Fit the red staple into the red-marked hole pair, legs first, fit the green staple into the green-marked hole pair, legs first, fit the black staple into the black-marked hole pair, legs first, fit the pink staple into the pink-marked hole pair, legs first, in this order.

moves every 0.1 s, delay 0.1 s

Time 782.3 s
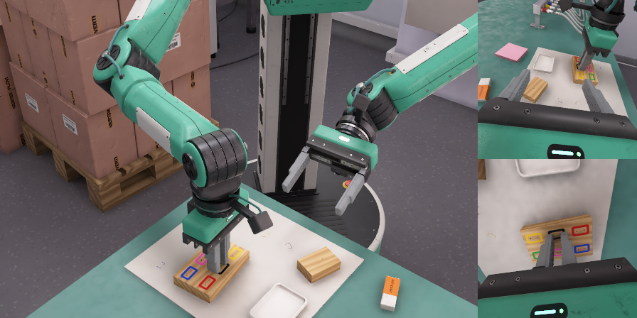C538 R490685418499600501446500416013e444640498 L526663435447534422417499556088e631596504

R500498501
R500497501
hold
R501496501
R501496501
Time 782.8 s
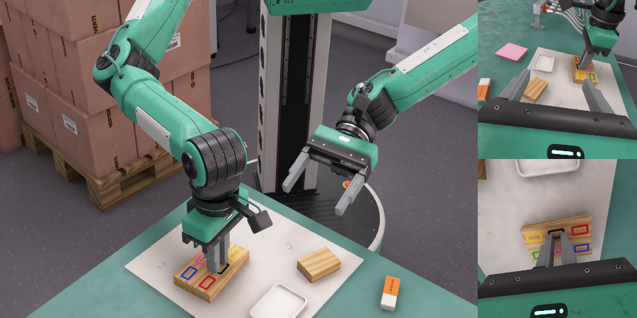C538 R490685418499600501446500416013e444640498 L526663435447534422417499556088e631596504

R501495501
R501494502
R500493502
R499494507
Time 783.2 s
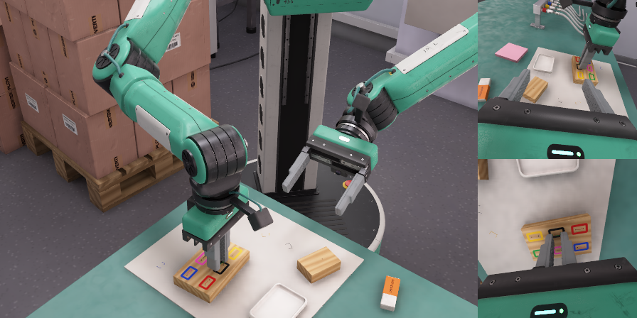C538 R490684418499600501446500416013e444639498 L526663435447534422417499556088e631596504

R498494514e494506506
R497496523
R496498528
R496500525
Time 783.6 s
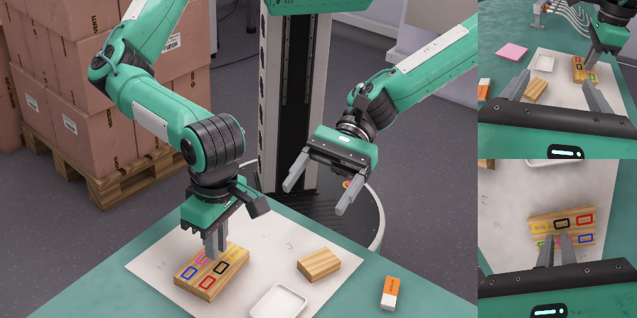C538 R489682421499600501446500416013e440641500 L526663435447534422417499556088e631596504

R497502519
R499503511
R501502504500499500500
hold
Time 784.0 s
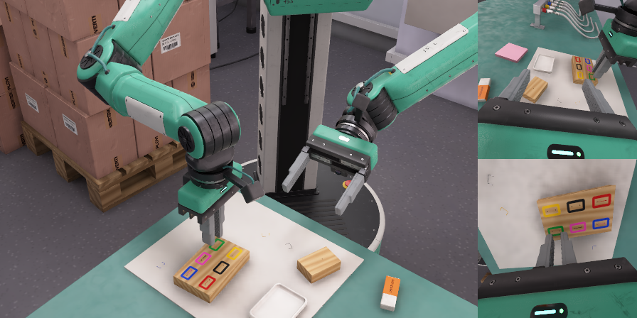C538 R487683430499600500447500416013e434644505 L526663435447534422417500556088e631596504

hold
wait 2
R501500501500501500500
R501502501500502500500
hold
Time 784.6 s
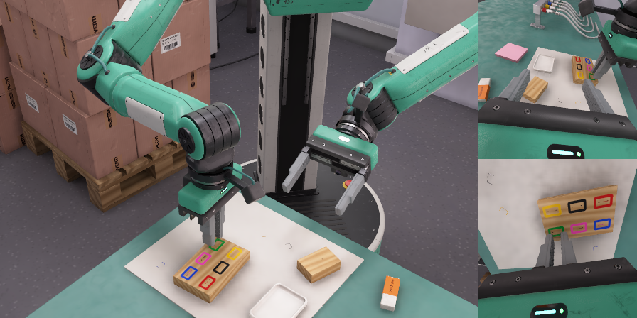C538 R488683430499600500447500415013e434644505 L526663435447534422417499556088e631596504

R501501502
hold
R500501501
R500501501
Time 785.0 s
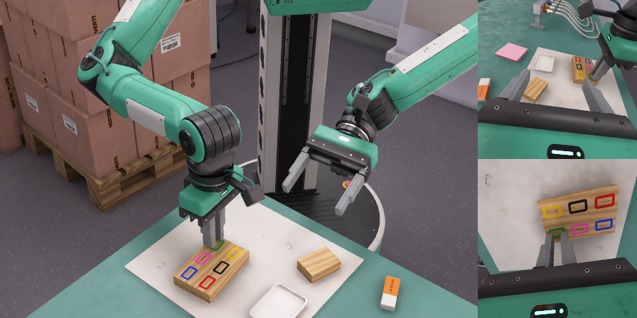C538 R488684431499600501446500416013e434644505 L526663435447534422417499556088e631596504

R501499501
R501497501
hold
hold
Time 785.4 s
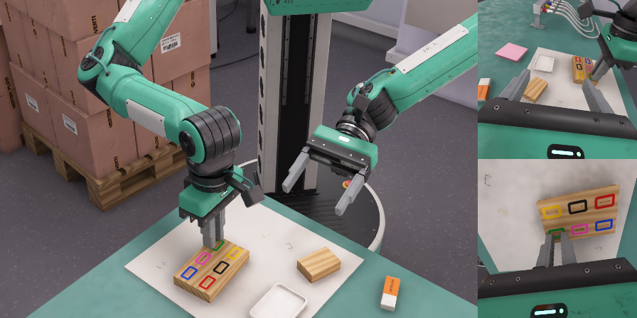C538 R488684430499600501446500416013e434644505 L526663435447534422417499556088e631596504

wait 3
R500498501
R500497501
hold
R501499501
R501500501
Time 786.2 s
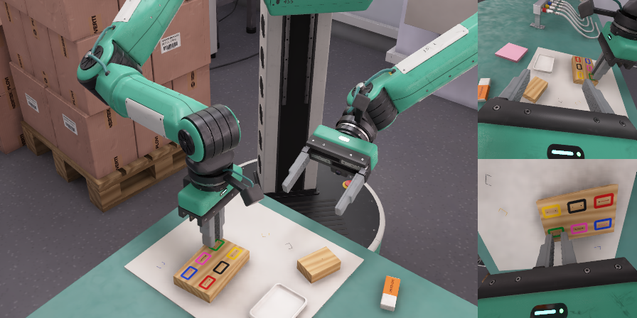C538 R488684430499600501446500416013e434644505 L526663435447534422417499556088e631596504

hold
R501500501
R501501501
hold
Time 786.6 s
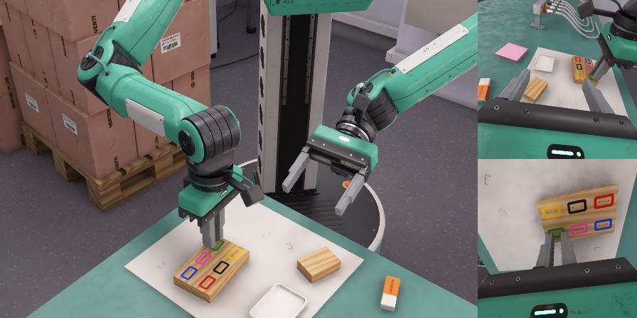C538 R488684430499600501446500416013e434644505 L526663435447534422417499556088e631596504

R501500501
R501500501
R501501501
hold
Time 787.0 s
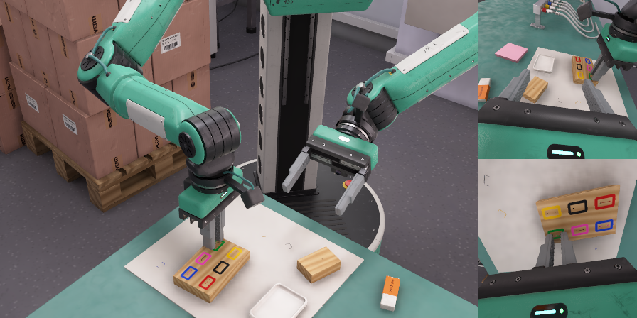C538 R488685430499600501446500416013e434644505 L526663435447534422417499556088e631596504

hold
hold
hold
R500499501500500500503
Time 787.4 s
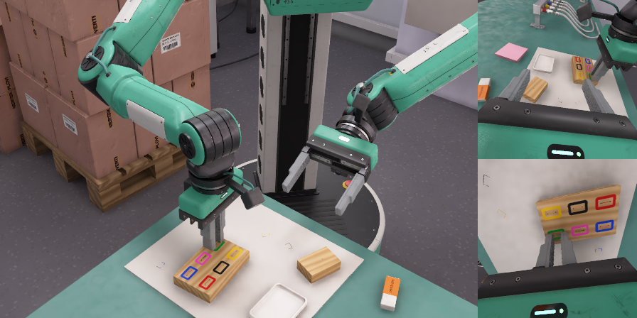C538 R488685430499600501446500416013e434645505 L526663435447534422417500556088e631596504

hold
hold
hold
R501495502
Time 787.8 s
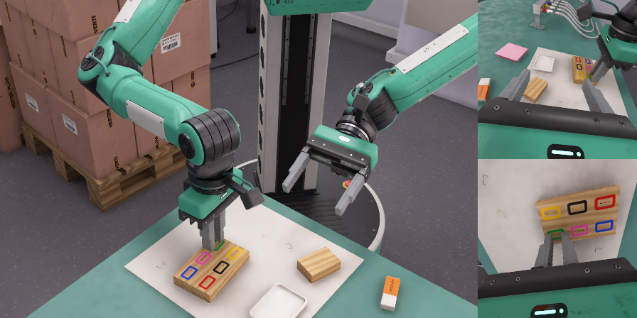C538 R488685430499600501446500416016e434645505 L526663435447534422417499556088e631596504

R500492500
R496491493
R491494487500499500500
R489498483
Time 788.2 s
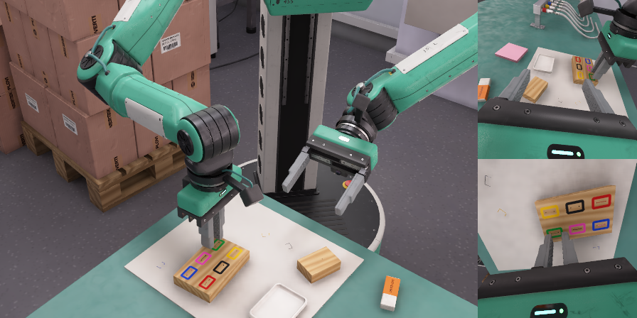C538 R487683429499600501446500416016e434643504 L526663435447534422417500556088e631596504

R490501483
R494502490
R498501497
hold
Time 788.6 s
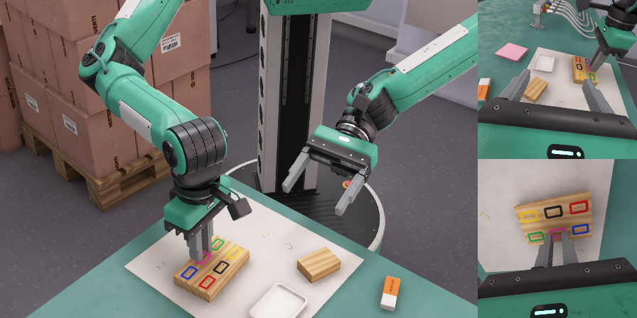C538 R483684423499600501446501416016e436641502 L526663435447534422417499556088e631596504

hold
hold
R501500501
R502501501
R502502501
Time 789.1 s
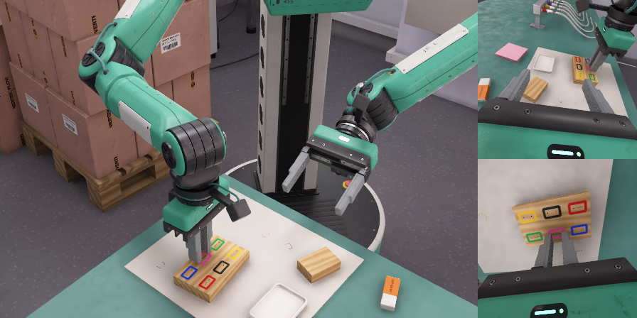C538 R483684422499600501446500416016e436641502 L526663435447534422417499556088e631596504

R501501501
hold
hold
hold
R501499501500500500495
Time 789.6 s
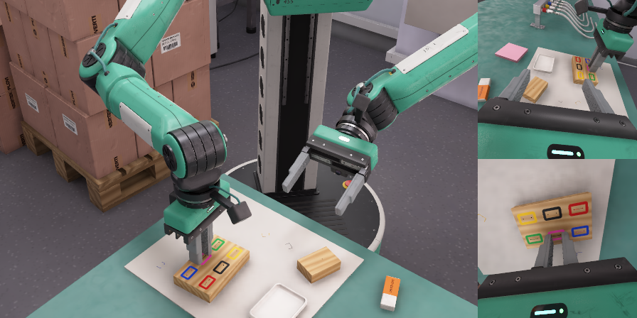C538 R483685422499600501446500416016e436641502 L526663435447534422417499556088e631596504

hold
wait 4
R501498501
R501497501
hold
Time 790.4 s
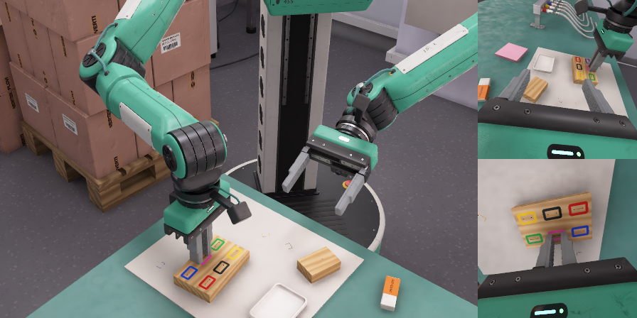C538 R483685422499600501446500416013e436641502 L526663435447534422417499556088e631596504

R501496501
R500496501
R500495501
R501494502
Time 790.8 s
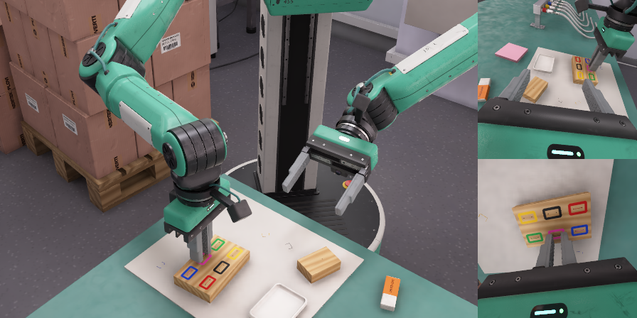C538 R483684422499600501446500416013e436641502 L526663435447534422417499556088e631596504

R502493501
R508494497
R515495492
R519498489
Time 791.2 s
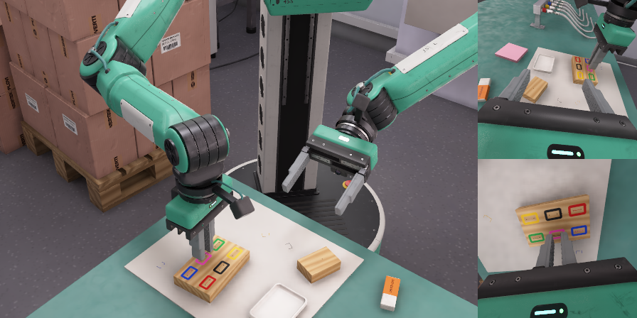C538 R485682421500600501447500416013e437640501 L526663435447534422417500556088e631596504

R517501490
R511503494
hold
R500500501
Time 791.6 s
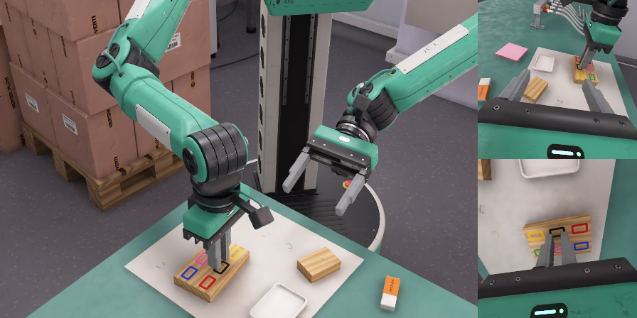C538 R491683418499600501446501416013e444639497 L526663435447534422417499556088e631596504

hold
R501499501
hold
hold
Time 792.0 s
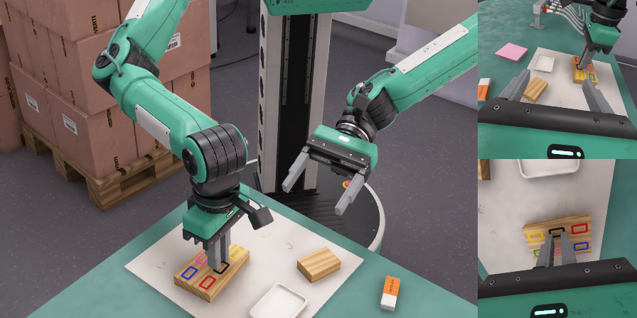C538 R490683418499600501446500416013e444639497 L526663435447534422417500556088e631596504

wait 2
R500500501
R500501501
R500501501
R501500501
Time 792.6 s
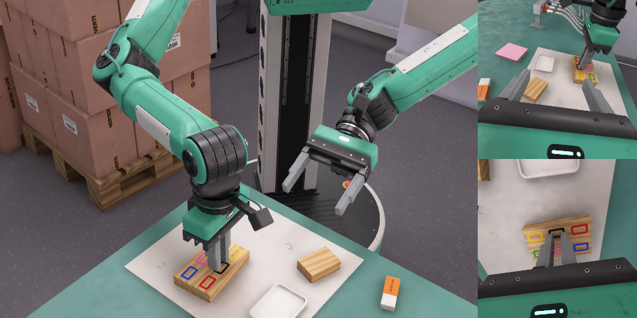C538 R490684417499600501446500416013e444639497 L526663435447534422417499556088e631596504

R501500501
R501501501
R500501501
R500501502
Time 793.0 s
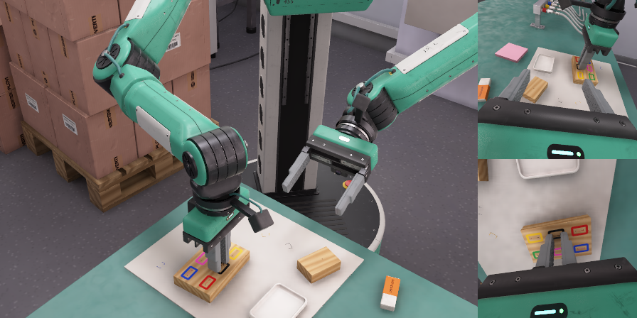C538 R491685417499600501446500416013e444639498 L526663435447534422417499556088e631596504

R500501502
hold
R501500501
hold
R501499501
hold
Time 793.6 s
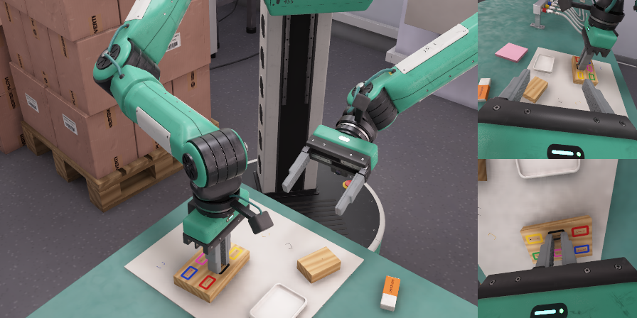C538 R491685417499600501446500416013e444640498 L526663435447534422417499556088e631596504

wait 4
R500498501500500500503
hold
hold
R501499501
hold
hold
R501495502
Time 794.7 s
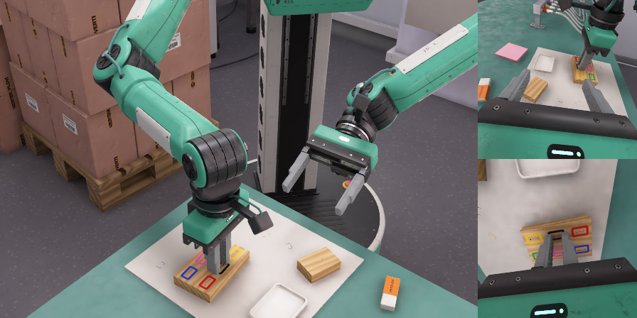C538 R490685417499600501446500416016e444639498 L526663435447534422417499556088e631596504

R500492502
R494491500
R487493498
R479496496
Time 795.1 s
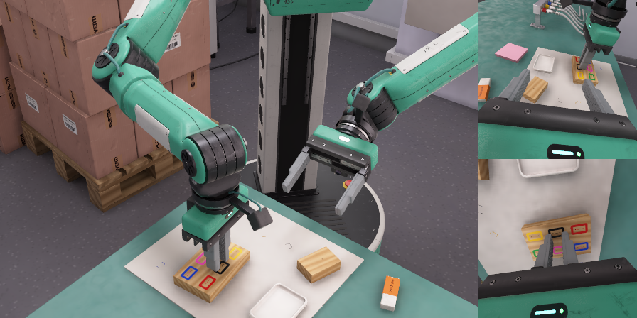C538 R490683417499600501447500416016e443639497 L526663435447534422417499556088e631596504

R474498495
R477500496
R483502497
R492502499
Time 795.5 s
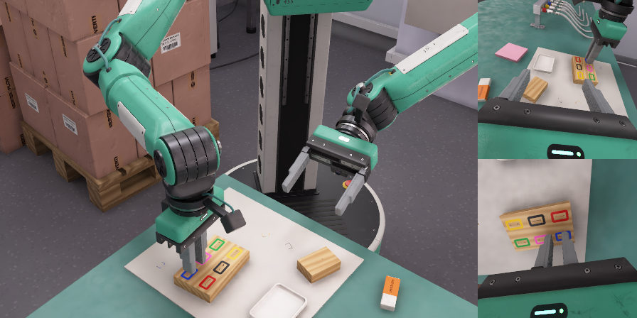C538 R480683415499600501446501416016e439637498 L526663435447534422417500556088e631596504

R498501501
R501500502
hold
hold
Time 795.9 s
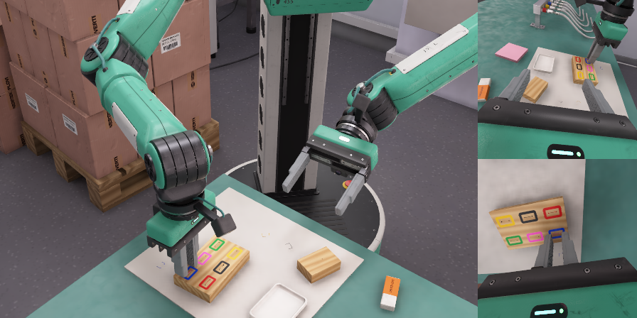C538 R478684414499600501446501416016e438637499 L526663435447534422417499556088e631596504

R501500501
R501501501
R501502501
R501501501
R501500501
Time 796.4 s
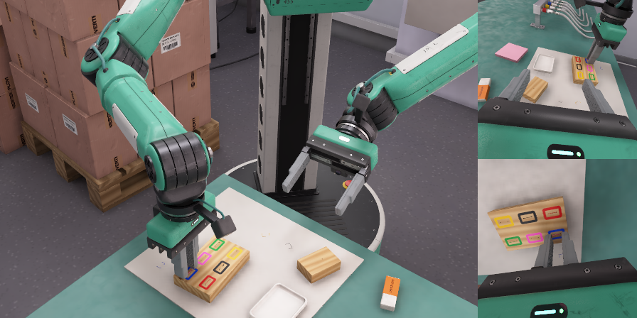C538 R478685414499600501446501416016e438637499 L526663435447534422417499556088e631596504

hold
hold
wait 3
R501499501500500500495
hold
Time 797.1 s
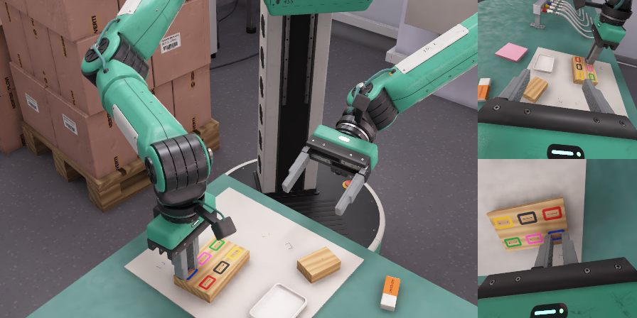C538 R478685414499600501446501416016e439637499 L526663435447534422417499556088e631596504

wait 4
R501498501
R501497501
R501496501
R501496501
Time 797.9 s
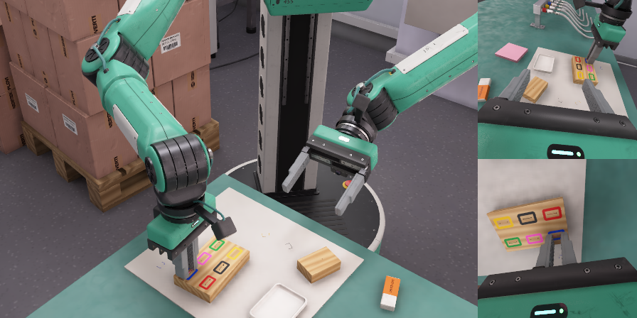C538 R478685414499600501446501416013e439637498 L526663435447534422417499556088e631596504

R500496501
R500496502
R501494502
R502493503
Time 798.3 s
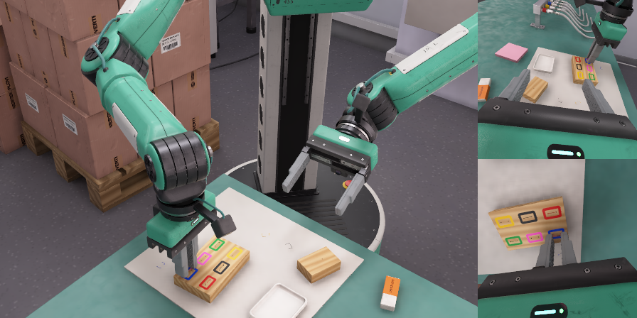C538 R478684414499600501446501416013e438637498 L526663435447534422417499556088e631596504

R506493508
R510495516
R512498520
R512501519
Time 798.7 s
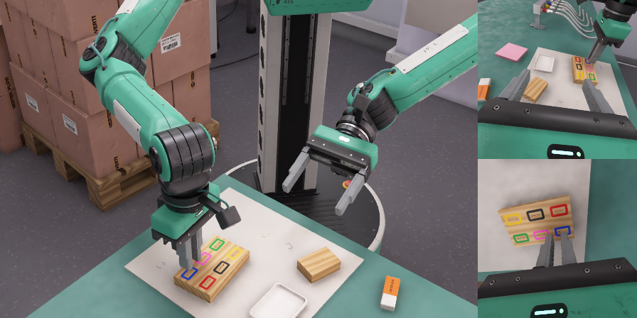C538 R480682417499600501447501416013e437637499 L526663435447534422417499556088e631596504

R508503513
R504502505
hold
R501499501
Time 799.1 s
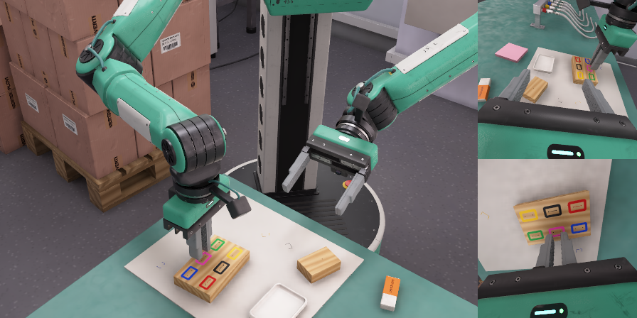C538 R483683422499600501446500416013e435639502 L526663435447534422417500556088e631596504

hold
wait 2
R501500501
R501501501
R501501501
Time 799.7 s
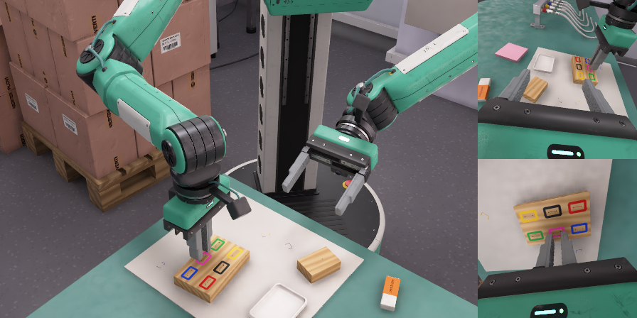C538 R483683422499600501446501416013e435639502 L526663435447534422417499556088e631596504

hold
R501500501
R501501501
R500501501
